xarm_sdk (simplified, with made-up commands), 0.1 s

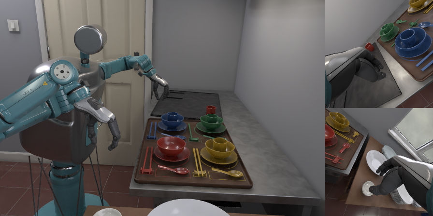R 331 -466 202, 0 0 -100, 94 -34 0, 48, tips 15 15 124, 21 78 126, 4 78 125. L 472 254 120, 0 -3 -100, -100 7 0, 13, tips 15 -33 125, 21 -60 126, 4 -61 126. Base. Camera 514 -1127 553, -2 94 -34, 100 3 3
right.set_servo_cartesian([330.8, -466.3, 202.4, 179.9, 0.1, 70.3])
right.set_gripper_position(422)
right.move_thumb(15.0, 15.4, 124.4)
right.move_index(20.7, 77.7, 125.8)
right.move_middle(4.0, 78.4, 125.3)
left.set_servo_cartesian([471.5, 253.6, 120.4, -180.0, -1.9, -93.8])
left.set_gripper_position(111)
left.move_thumb(15.0, -33.2, 124.8)
left.move_index(20.8, -60.5, 125.6)
left.move_middle(4.5, -60.9, 125.6)
base.move(0.0, 0.0, 0.0)

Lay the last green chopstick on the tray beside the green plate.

right.set_servo_cartesian([331.0, -466.1, 202.3, 179.9, 0.2, 70.3])
right.set_gripper_position(425)
right.move_thumb(15.1, 15.1, 124.4)
right.move_middle(4.0, 78.7, 125.3)
left.set_servo_cartesian([475.1, 311.9, 120.4, -180.1, -1.4, -94.3])
left.set_gripper_position(107)
left.move_thumb(15.1, -33.1, 124.8)
left.move_index(20.8, -61.2, 125.6)
left.move_middle(4.5, -61.0, 125.6)
base.move(0.0, -0.1, 0.0)
